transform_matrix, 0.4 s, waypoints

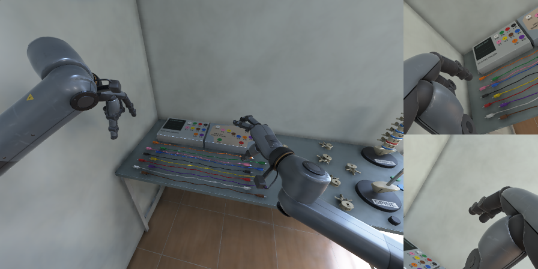R 563 -115 325, 66 37 -65, 66 13 74, 96, tips 17 -13 122, 29 106 123, 6 107 125, -13 40 67. L 551 252 392, 0 0 -100, -100 0 0, 71, tips 17 13 122, 29 -105 124, 6 -44 75, -13 -41 67. Base. Camera 137 2 668, 79 2 -61, 3 -100 0
right matrix: -0.357 0.657 0.665 0.563 0.921 0.129 0.367 -0.115 0.155 0.743 -0.651 0.325; gripper: 0.096; thumb: 0.017 -0.013 0.122; index: 0.029 0.106 0.123; middle: 0.006 0.107 0.125; ring: -0.013 0.040 0.067
left matrix: 0.000 -1.000 -0.001 0.551 -1.000 0.000 -0.001 0.252 0.001 0.001 -1.000 0.392; gripper: 0.071; thumb: 0.017 0.013 0.122; index: 0.029 -0.105 0.124; middle: 0.006 -0.044 0.075; ring: -0.013 -0.041 0.067
base: 0.000 0.000 0.000

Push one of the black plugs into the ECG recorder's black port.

right matrix: -0.078 0.836 0.544 0.549 0.843 -0.236 0.483 -0.135 0.532 0.496 -0.687 0.281; index: 0.029 0.106 0.124
left matrix: 0.000 -1.000 0.000 0.551 -1.000 0.000 0.000 0.253 0.000 0.000 -1.000 0.391; index: 0.029 -0.106 0.123; middle: 0.006 -0.043 0.075
